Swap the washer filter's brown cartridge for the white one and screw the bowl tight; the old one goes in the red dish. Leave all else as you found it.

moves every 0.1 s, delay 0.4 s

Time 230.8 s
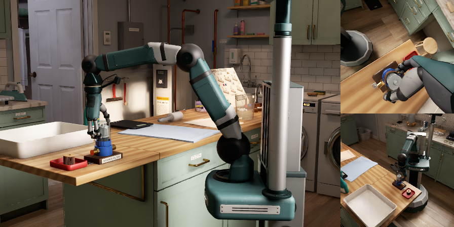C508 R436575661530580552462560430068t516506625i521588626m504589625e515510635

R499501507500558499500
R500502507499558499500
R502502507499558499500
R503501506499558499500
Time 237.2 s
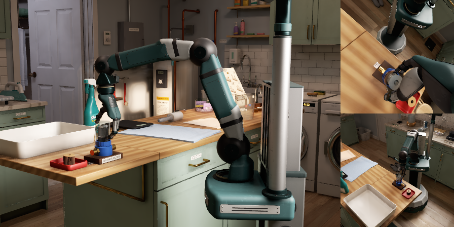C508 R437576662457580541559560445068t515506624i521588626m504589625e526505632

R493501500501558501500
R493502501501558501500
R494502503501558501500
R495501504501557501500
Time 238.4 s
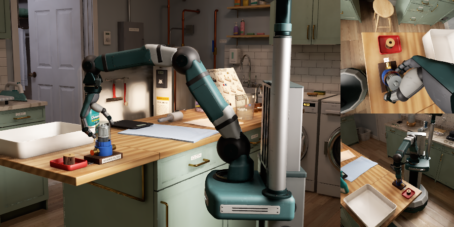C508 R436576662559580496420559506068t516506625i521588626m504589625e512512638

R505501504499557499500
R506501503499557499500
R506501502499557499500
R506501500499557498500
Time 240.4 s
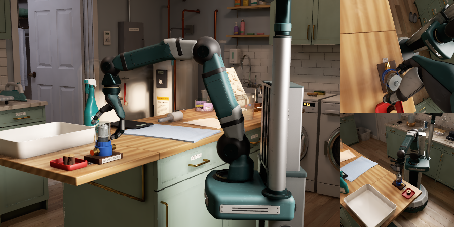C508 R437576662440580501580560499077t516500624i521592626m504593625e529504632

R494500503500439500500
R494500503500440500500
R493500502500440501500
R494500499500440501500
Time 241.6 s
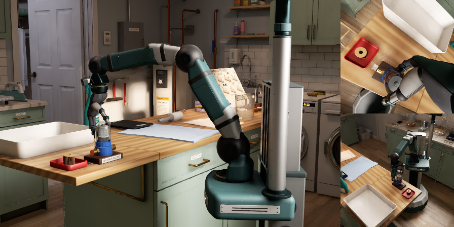C508 R435576662545580460440560553083t515498624i521596626m504596625e515511640

R502500496500459500500t500505500i500496500m500494500
R501500498500476500500t500501500i500496500m500495500
Rt499499500i500496500m500495500
Ri500496500m501500500
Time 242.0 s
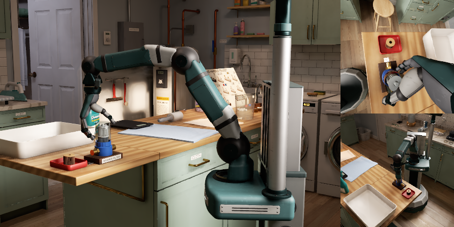C508 R436576661559580512422560484076t516501624i521593626m504592625e512512638

Ri500496500
R501500501t499508500m500498500
Rt501522500i499488500m500492500
R500500501500502500500t502534497i499480499m500488499
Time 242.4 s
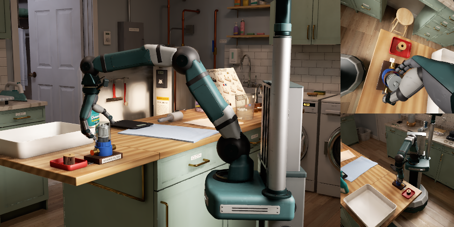C508 R436576661555580525427560467074t516500624i521589625m504589625e512512637

R500500502500514500500t502535496i499477498m500486498
R499501503500529500500t502535495i499477498m500485498
R499501505500544499500i499477498
R499501507499552499500
R501501507499556499500m501484498
R502501507499557499500
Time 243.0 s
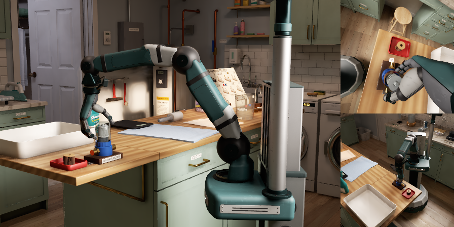C508 R436576661556580520424560473069t516505625i521588626m504589625e512512637

R503501506499557499500
R504501505499557499500
R506501504499557499500
R506501503499557499500
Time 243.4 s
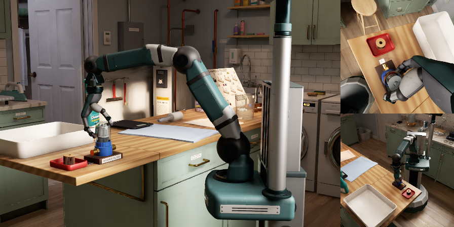C508 R435576662556581479424559528068t516505625i521588625m504589625e513512639

R506501502499556498500
R507501500499555498500
R506501499499549499500
R505501498499541499500
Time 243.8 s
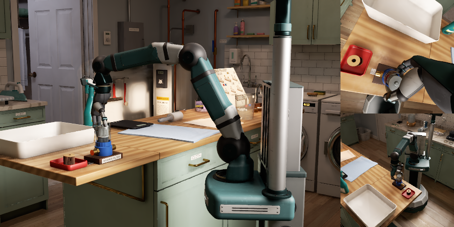C508 R436576663522581445469559574068t517505625i521587626m504588625e519509639

R504501498499537499500
R504501497499535499500
R504501497499531499500
R504501496499526499500t511535496
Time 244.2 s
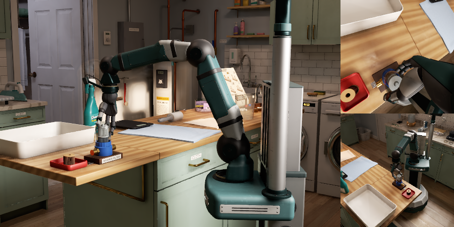C508 R436576663473580446534560572068t515504624i522587626m505589625e526506636

R503501497499517499500t517535496m497483498
R502501497t521536496m496482498
Rt523536496
Rt525536496
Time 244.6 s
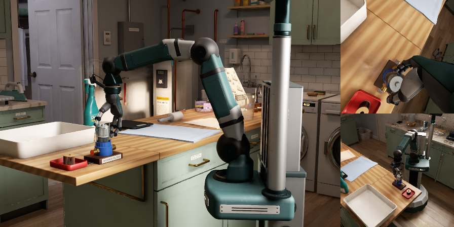C508 R436576663453579461560561552068t506505624i524585626m507590625e528505634

Rt515528499i496485499m498486499
Rt507509501i498495500m499495500
Rt499499500i499501500m502502500
Rt499497500i499503500m502504500
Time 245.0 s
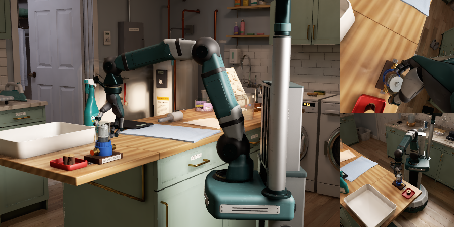C508 R437576663449579467566561544067t503505623i526584626m506590625e529505634

Rt500496500i499505500m501507500
Rt507491500i498513499m499510500
Rt510492501i497515499m498506500
Rt510495501i495510499
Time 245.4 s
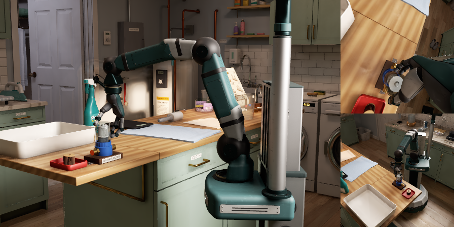C508 R437576663449579467566561544068t503504623i528585626m506589625e529505634

R500498500t506500501i496502500
R500490500500500500500t504501500i497497500m499499500
R500480500t502501500
R500468500
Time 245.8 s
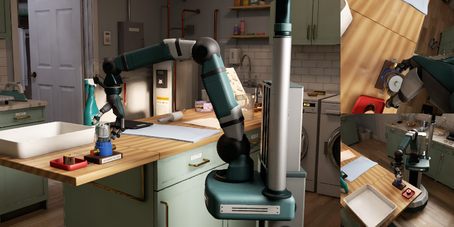C508 R437577663449580468567560543088t508495623i526597625m506599625e529505634

R500459500
R501453500
R503453499
R510455497
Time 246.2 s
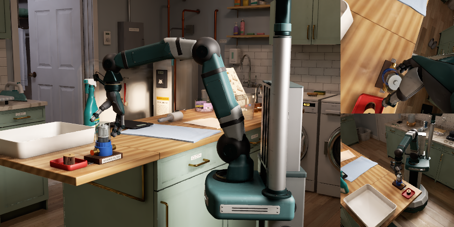C508 R437573663449580468568560542088t514495624i521598625m504598625e529504634

R516459495
R516467495
R512477496
R506489498
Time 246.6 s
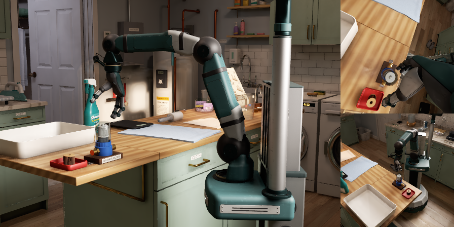C508 R438554663449580468568560542088t515495624i521598625m504598625e530504634

hold
hold
hold
hold
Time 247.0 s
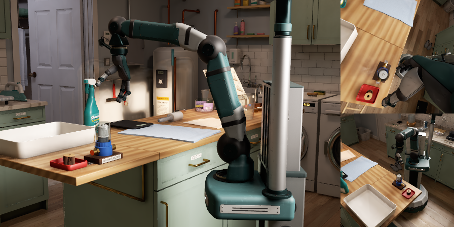C508 R444540661449580468567560542088t515495624i521598625m504598625e534503632

hold
hold
hold
hold
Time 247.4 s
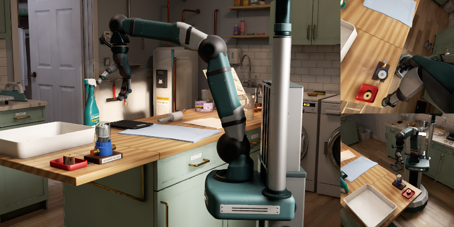C508 R444539661449580468568560542088t515495624i521598625m504598625e534503632

hold
hold
hold
hold
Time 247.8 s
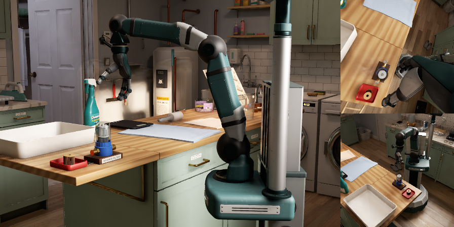C508 R444539661449580468568560542088t515495624i521598625m504598625e534503632

done
